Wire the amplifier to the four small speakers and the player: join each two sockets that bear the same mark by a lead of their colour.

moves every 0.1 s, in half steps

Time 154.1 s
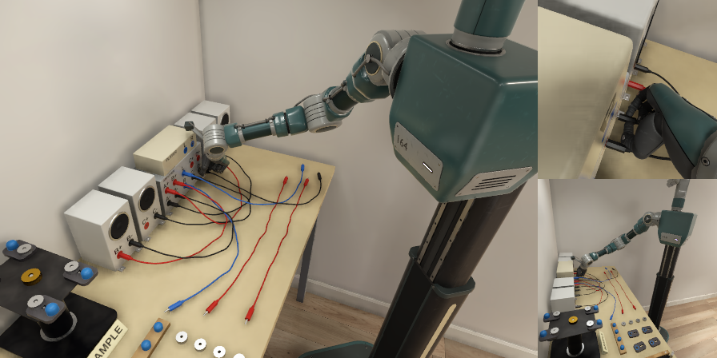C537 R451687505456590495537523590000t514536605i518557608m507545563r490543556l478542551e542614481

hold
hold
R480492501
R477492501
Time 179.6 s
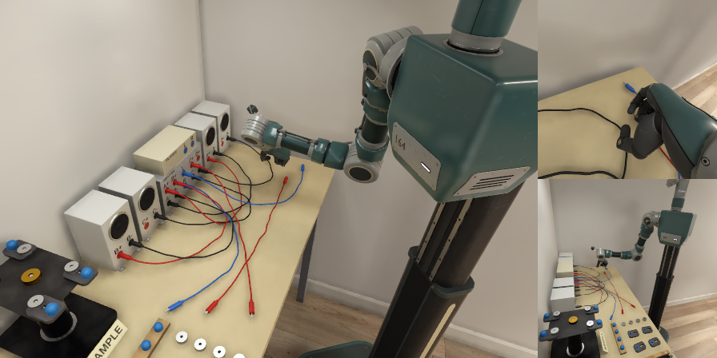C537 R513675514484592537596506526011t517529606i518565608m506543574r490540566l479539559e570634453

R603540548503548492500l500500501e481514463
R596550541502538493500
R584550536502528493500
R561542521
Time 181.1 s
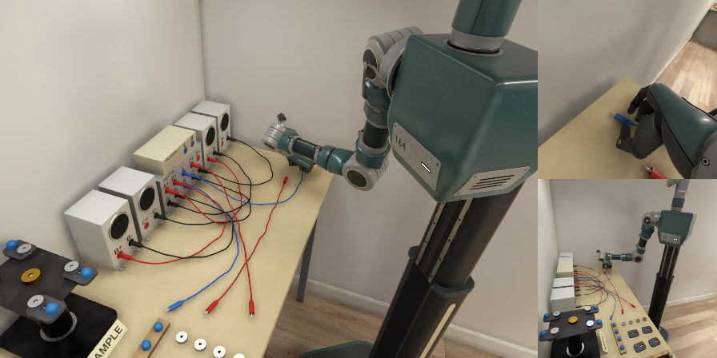C537 R537688525501592540600500497011t517529606i518565608m506543574r490540566l479539560e570636448

hold
hold
R507510499
R513520499500502500500
R511526498
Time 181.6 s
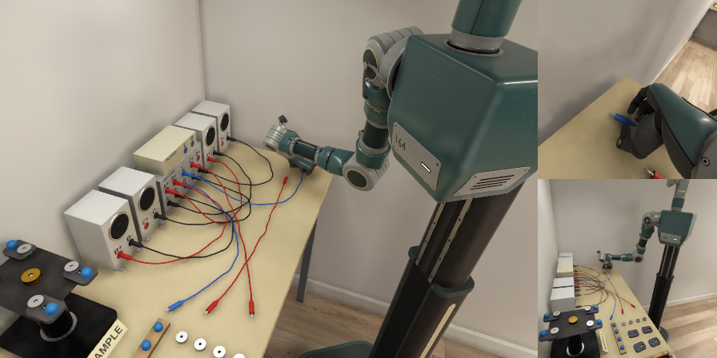C537 R539691525502592540600500496011t517529606i518565608m506543574r490540566l479539560e570636448

R505524496
R500516497
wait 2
Rt501500501
hold
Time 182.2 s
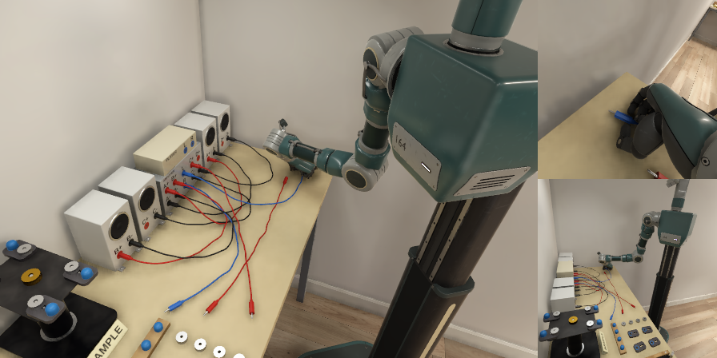C537 R539694525501592540600500496010t518529606i518565608m506543574r490540566l479539560e569636447

hold
Rt500504500i500495500
R501502502
Rt500504500
R502500499i501495500
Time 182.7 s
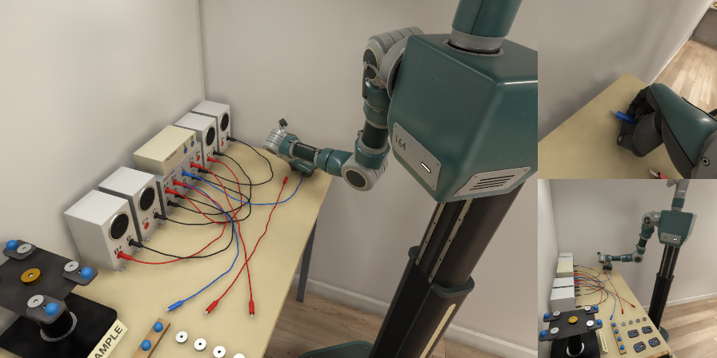C537 R539694525501592540600500496004t518533606i518561608m506543574r490540566l479539560e569636448

Rt500502500
R500498497i501495500
R499490498t500500499i500499499
R496476498501498502500t500504497i500496497m500500497r500500498l500501498
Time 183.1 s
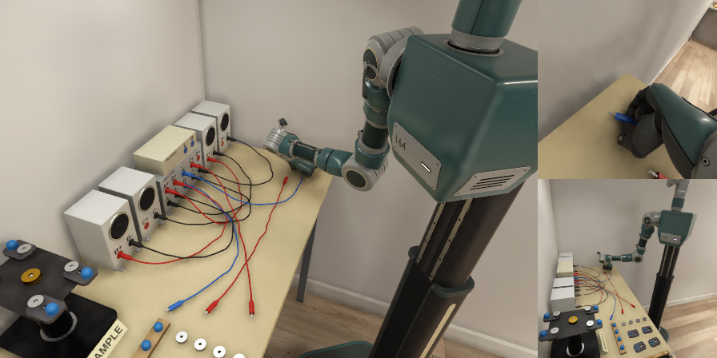C537 R539693525501592540600500496003t518533606i519558608m506543574r490540566l479539560e569636447

R488452495501494502500i501496497r500500497l501500497e511496506
R477434488500490503500t500502499i500498499m500500497l501501497e514496507
R462422480500482503500t500503500i500496499m500500497r500500497l501501497
R452424473500474503500t500504499i500495498m500500497r500500497
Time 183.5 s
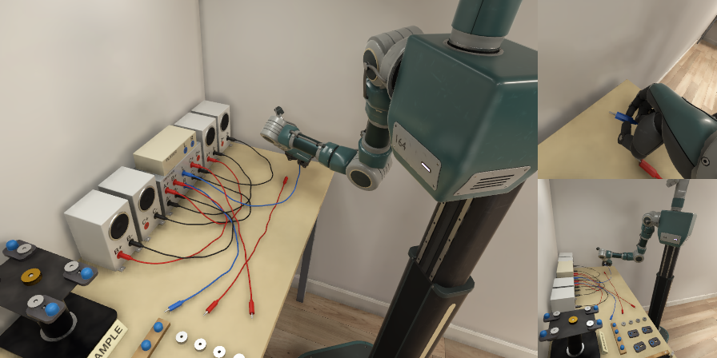C537 R533679522496592540600502506002t518534606i518558608m507543570r490540562l479540556e572636448

R443432465500470503500t500505498i501494497m500500497l500500498
R439440460500468506500t501506497i501494497m500500497r500500497l500500498
R436450457498468507500t501507496i501493496m500500497l500500498e503498503
R438458456498466507500t501508496i501492496m500500497r500501497l500501498e502498506
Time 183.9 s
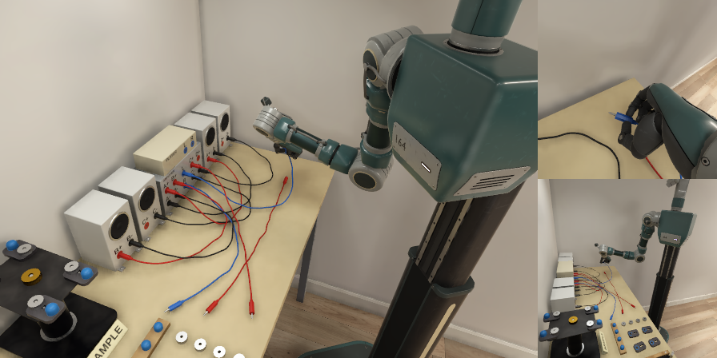C537 R520668514484591537596506528001t518535605i518557607m507544566r490540559l479540553e574636447

R438464456498466504500m500500497l500501498e500498506
R439468455498464504500t501505498i501495497r499501498l500501498e497500505
R438472453497464505500t501502499i501497498m500501498r499501498e494498505
R438476453497464505500l500501499e494500505
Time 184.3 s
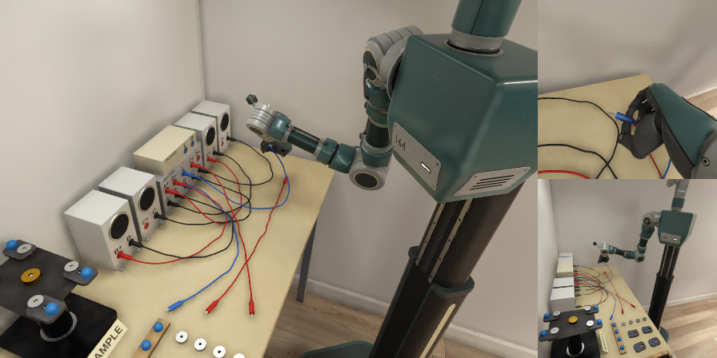C537 R506661505472591530586509551001t518535606i519557607m507544563r490541557l478541551e573636448

R438476453497466505500r500502499e490498506
R437478454497466505500e487500509
R435480456497464505500e481498511
R432480458497464505500e476498513
